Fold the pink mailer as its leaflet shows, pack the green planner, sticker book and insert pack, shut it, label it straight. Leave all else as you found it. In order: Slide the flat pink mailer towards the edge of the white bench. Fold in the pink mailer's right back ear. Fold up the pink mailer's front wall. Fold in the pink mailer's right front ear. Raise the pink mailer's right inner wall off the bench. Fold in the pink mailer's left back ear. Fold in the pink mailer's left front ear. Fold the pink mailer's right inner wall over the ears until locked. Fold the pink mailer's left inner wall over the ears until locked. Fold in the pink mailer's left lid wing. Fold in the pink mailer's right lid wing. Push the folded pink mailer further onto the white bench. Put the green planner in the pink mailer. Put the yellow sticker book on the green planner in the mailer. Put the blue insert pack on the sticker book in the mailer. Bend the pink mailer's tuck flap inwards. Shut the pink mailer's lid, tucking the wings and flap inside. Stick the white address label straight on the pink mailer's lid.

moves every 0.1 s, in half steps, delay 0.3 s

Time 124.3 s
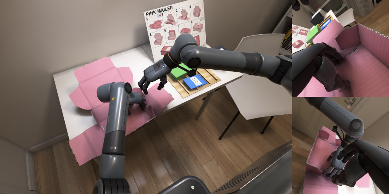C554 R507635360492600503404494472045t517516624i526578625m506578624r487540567e620600353 L486675357499600499416498446056t517490623i527417625m506417625r484417621e476630261

L455496461502490499500t500491500i499507500m500505500r500506500
R497502497 L449500457t500496500i500505500m500505500r500505500
R476508491498498496500 L445500454t500500499i500503499m500501499
R455518482496496495500 L445500454499502498500t500496498i500505498m500504499r500502500
R436534473495496493500 L447502453501502497500t500498500i500501500m500501500e488500468
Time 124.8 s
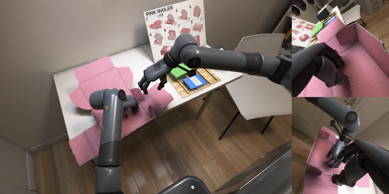C554 R507635360492600503404494472045t517516624i526578625m506578624r487540567e620600353 L479674351500600500423500436026t517475624i525433625m506432625r486432621e474632251

R425550467495498493500 L448500455
R430568469497504497500 L457500462500502500500
R445584474499510498500 L469500474
R467596484 L486500489
R486602493502506499500
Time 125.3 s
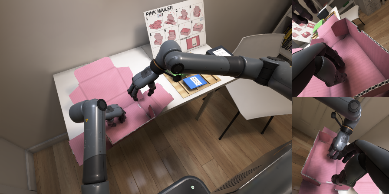C554 R494643354497600499405497470045t517516624i526578625m506578624r487540567e606603353 L464674338501600502423502436020t517471624i525436625m506435624r486434621e470632241

R497598497
R499584498
R500564500501500502500
R500544500 L499500498
R502530499
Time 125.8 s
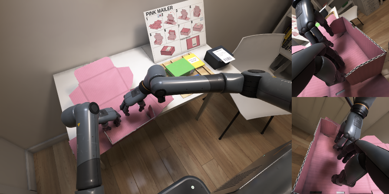C554 R486668351499600499403499475045t517516624i526578625m506578624r487540567e597612347 L460674335501600501422502437020t517471624i525435625m506435625r486434621e469631239

R504538498
hold
hold
Rt501503501
Ri500499500
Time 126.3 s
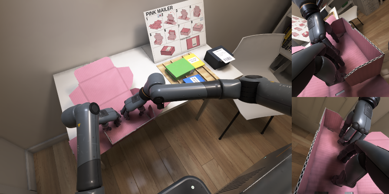C554 R485675350499600501403499475047t516514623i526578625m506578624r487540567e595615345 L460673334501600502422502437020t517471624i525435625m506435625r486434621e469631239

Rt501507500i500497500m500498500r500501499
Rt501510499i500496499m500496499r500500497
L495500504
Rm500498500r500500497 L497500503
R505536502t501507500i500499500r500500497
Rt501505501i500501501m500501501r500500497
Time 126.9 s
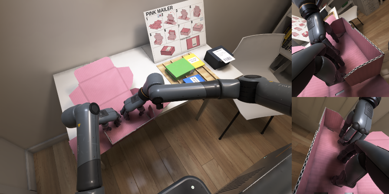C554 R485675350500600501403500475046t516513623i526577625m506576624r487540566e594615345 L460674334501600501422502437020t517471624i525435625m506435625r486434621e469631239

Rt501504501r500501498
Ri500502500m500502500
Rt501503500r500501501 L494490507t500505500i500495500m500496500r500496500
Ri500503500r500500502 L492466508502502499500t500509500i501491500m500491500r499491500
Rr500499503 L487440510503504503500m500492500r499492500
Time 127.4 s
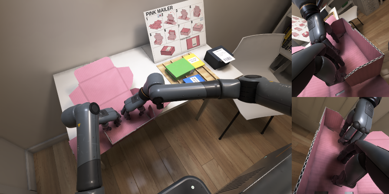C554 R485675350500600501403500475043t516515623i526574624m506575624r487540561e594615345 L460673334501600502422502437020t517471624i525435625m506435625r486434621e469631239

L477418512507504506500
Rt501505500r500500501 L461416515508506509500
Rt501505501i500501500 L440432517511508510500
L432460519511506510500
Rr500500499 L435488515508504508500
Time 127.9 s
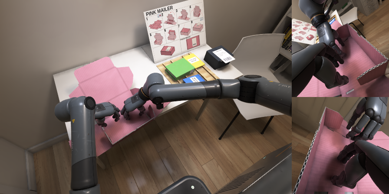C554 R485675350500600501403500475045t516514623i526575624m506576624r487540564e594615345 L458661335499600505421502439037t517480624i526427625m506426625r485426621e465629240

L453504512506502504500
Rt501506500m500499500 L475506509
Rr500500499
hold
hold
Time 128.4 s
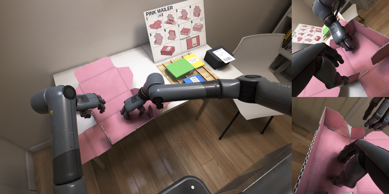C554 R485675350500600501403500475045t517514623i526576624m506576624r487541563e594615345 L443650339491599514418501443037t517480624i526426625m506426625r485426621e460623244

hold
hold
L495508504
hold
hold
hold
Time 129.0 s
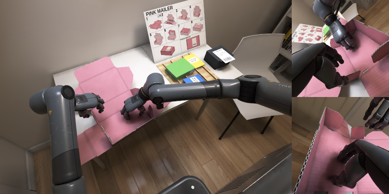C554 R485675350500600501403500475045t517514623i526577624m506576624r487541562e594615345 L443650339491598514418501443037t517480624i526426625m506426625r485426621e459622244

L496512506t500493500i499506500m500505500r500506500
L494520507
L491530508497500499500t500493500i499506500m500505500r501506500
L489538509t500495500i499507500m500505500r501506500
L489540509t500495500i499506500m500505500r501506500
L491540508t500495500i499507500m500505500r501506500
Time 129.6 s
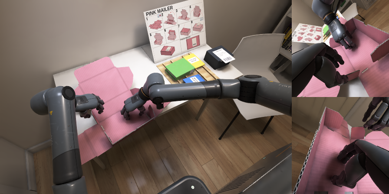C554 R485675350500600501403500475045t517515623i526577624m506576624r487541562e594615345 L442652339491598514418501443029t517476624i526431625m506429625r485430621e460623244

L492532508498498501500t500495500i499507500m500505500r501506500
L492526506t500495500i499507500m500505500r501506500
L493516505t500495500i499507500m500505500r501506499
Lt500494500i499507499m500505500r501506499
Lt500494500m500505500r501506500
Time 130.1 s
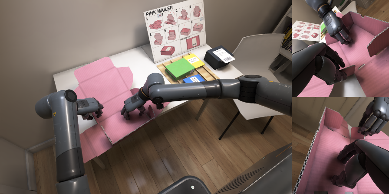C554 R485675350500600501403500475045t517514623i526577624m506576624r487541562e594615345 L441661340491599513418500442013t517468624i525440625m506437625r486439621e461623245

Lt500499499i500503499m500505499
Lm500506500r500499500
Lt501490497i500505498m500501499r500503499
Lt502477493i499511496m500503498r500504498
Lt504467486i499516493m500506496
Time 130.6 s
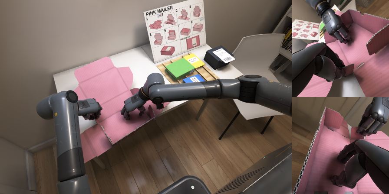C554 R485675350500600501403500475045t517515623i526577624m506576624r487541562e594615345 L440662340490599513418499442001t517464625i524447625m506444625r487446622e461624246

Lt505466484i498519491m500508496r500506497
Li498521490
hold
hold
L500506500503500503500m500508496
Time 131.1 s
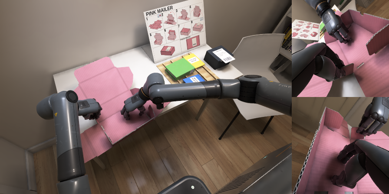C554 R485675350500600501403500475045t517515623i526577624m506576624r487541562e594615345 L440662340490599513418499442000t516461624i524448625m506446624r487446621e461624246

L507510495509500505500
L510514489512500508500
L513518484516500511500
L514524481518500512500
L513530479518500512500r500504498
L515534478516500513500e537530445
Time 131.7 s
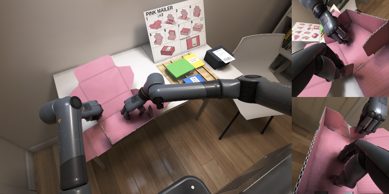C554 R485675350500600501403500475045t517515623i526577624m506576624r487541562e594615345 L442663339485597521418500442000t516461624i524448625m506447624r487447621e463626241

L513538479516500513500
L512540482515500509500t507467484m500507497r500503499
Rt501504501m500501500 L510538483511498506500
L505536487506498504500
L501532493501500502500
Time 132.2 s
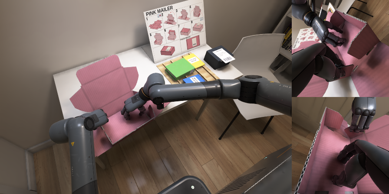C554 R485675350500600501403500475044t516515622i526577624m506576624r487541562e594615345 L446665333472588539418500443000t515461624i524448625m506447623r487447620e470633226

Rt501501501i500501501m500501501r500500505 L499526498
hold
Rm500501500
Rt502502501i500502500r500500501
R503534503t502499501i500505500m500503500
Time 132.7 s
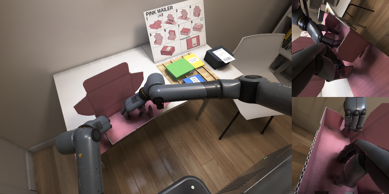C554 R485675350500600501403500475045t516515623i526576625m506577625r487540565e594615345 L448668330468584544418499442000t515461624i524448625m506447623r487446620e475635218

R503516503496498502500t502496501i501509500m500506500
R503490503495496504500t502495501 Lt509467484
R501450502496492506500t502493501i500504500
R502412504498490505500t500497500i500499500
R509402505500490504500t499500500i500499500 L498514501
R518406507502488504500i500499500e527460527
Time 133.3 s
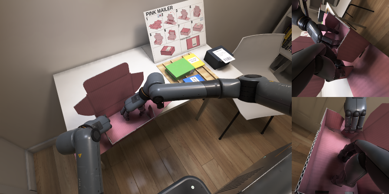C554 R486675350500600500404500473054t517512624i527583625m506582625r487540567e595615345 L448669331469584544418500442000t515461624i524448625m506447623r487446620e476635218

R535416515502488504500e540460526
R550422524502488506500
R563444529502490504500
R572462536502492504500
R580484544502494506500 L497514499
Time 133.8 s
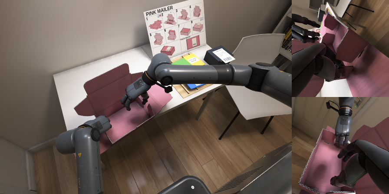C554 R490650352495600500407495464056t517510624i527583625m506583625r487540567e602606352 L448669331469584544418500442000t516461624i524448625m506447623r487446620e475635218

R584498548504498505500 Lt509467484i498522489m500506497r500503499
R588504551504498505500
R585502550502498506500
R570502540502498504500
R547502528
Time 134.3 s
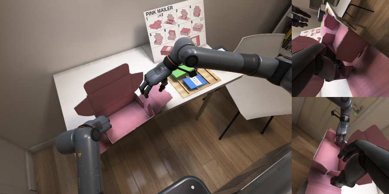C554 R510641361490599503410492458056t517510624i527583625m506583625r487540567e622601353 L448669331469584544418500442000t516461624i524448625m506447623r487446620e475635218

R522504516
R505504507500500500500
hold
hold
hold
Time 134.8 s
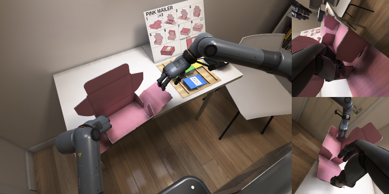C554 R527641370486599504411489456056t517510624i527583625m506583625r487540567e636599349 L448669331469584544418499442000t516460624i524447625m506447623r487446620e475635218

hold
hold
R497504503
hold
R496502502
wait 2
R509512511499498503500e508496499
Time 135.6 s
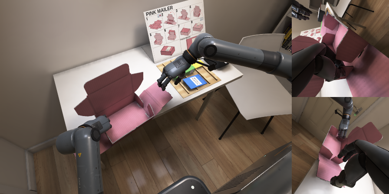C554 R527641371486599505411489456056t517510624i527583625m506583625r487540567e636599349 L448669331469584544418499442000t516460624i524447625m506447623r487446620e475635218

R523526523498496505500 Lt510467483i498523488m500505498
R537540536497494508500
R548550545496492511500
R551554548496492511500
R547554543496492511500
R531554530494492511500
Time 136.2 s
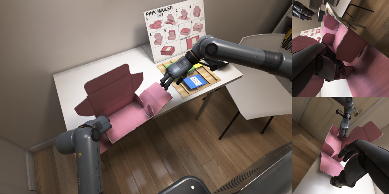C554 R531646375482598503412485454056t517510624i527583625m506583625r487540567e638600348 L448669331469584544418500442000t517460624i524448625m506447623r487446620e475635218

R515556520492494512500
R499556507491496515500
R491554500491498515500
R489544496494498511500
R490532498495498509500
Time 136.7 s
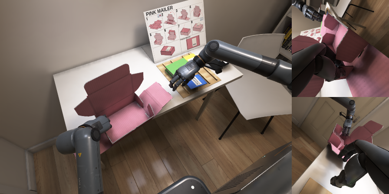C554 R541660384471596496418473449056t517510624i527583625m506583625r487540567e638607344 L448669331469584544418499442000t517460624i524447625m506446623r487446620e475635218

R495518498
R498506501
hold
hold
hold
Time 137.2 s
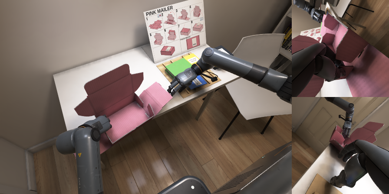C554 R539670383461592490423462449056t517510624i527583625m506583625r487540567e633614342 L448669331469584544418500442000t517460624i524447625m506446623r487446620e475635218

R493496499499500503500
R487488495498500505500e501496502
R481478491496500506500 Lt509468484i498524488m500505499r500502499
R477470488494500507500
R472466486494500507500
R469464483
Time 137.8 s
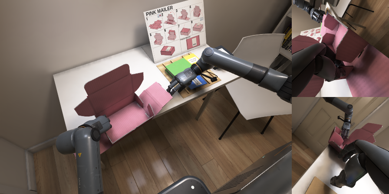C554 R538668382459591489424460450056t517510624i527583625m506583625r487540567e633614342 L448669331469584544418499442000t517460624i524447625m506446623r487446620e475635218

R466462482499500498500
R463462481501500493500
R463462479505502487500
R463464479509502485500
R469470483507502486500
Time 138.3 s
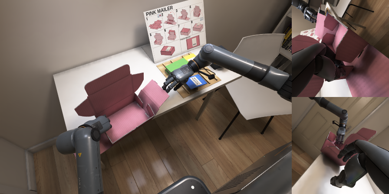C554 R530658377457589487425456451056t517510624i527583625m506583625r487540567e633612343 L448669331469584544418499442000t517460624i524447625m506446624r487446620e475635218

R477480488504502489500e494478516
R487490495 Li498525487m500506497
R496498500502500499500
hold
hold
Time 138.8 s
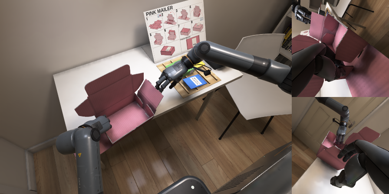C554 R523650373467594492420468450056t517510624i527583625m506583624r487540567e632607347 L448669331469584544418500442000t517460624i524447625m506446624r487446620e475635218

R487496495501500493500
R477490488505500487500
R465484480507500482500
R457480475509502476500
R450480471509502476500
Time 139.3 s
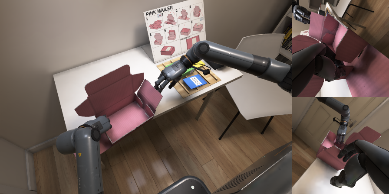C554 R522649372470595494419471450056t517510624i527583625m506583624r487540567e632606348 L448669331469584544418499442000t517460624i524447625m506446624r487446620e475635218

R452486471509500476500i500505500 Lt506468484m500503498r500501500
R458492475507500482500i501508500m500504501 Li498527486m500501500
R467496479505502487500i501512500m500506501
R479502487i501513500m500509502 Li498526487m500500501r500501500
Ri502516500m500511502 Lt504468484m500504497
